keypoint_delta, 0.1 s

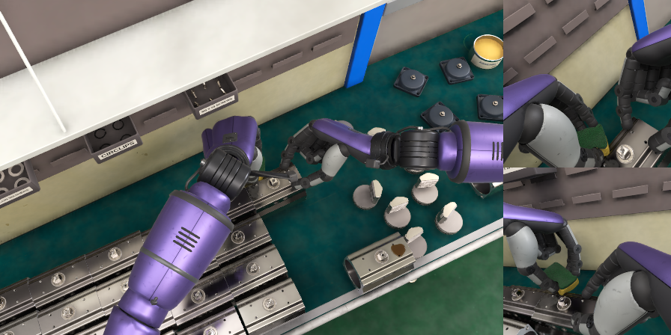R 71 1205 540, -64 70 -31, -43 1 90, 19, tips 28 50 217, 27 115 219, 11 77 116, -18 73 103, -38 71 94. L -37 1195 565, 12 99 4, 9 2 -100, 43, tips 25 -44 218, 42 -113 220, 11 -114 220, -17 -71 113, -37 -69 102. Camera 1322, -3 91 42, 100 3 0

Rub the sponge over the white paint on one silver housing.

R499507499501502502505503494t499501500i499498499m500500500r500500500l501499501 L497501499499500515502501485t501495499i499503499m500504499r500500500l501500500
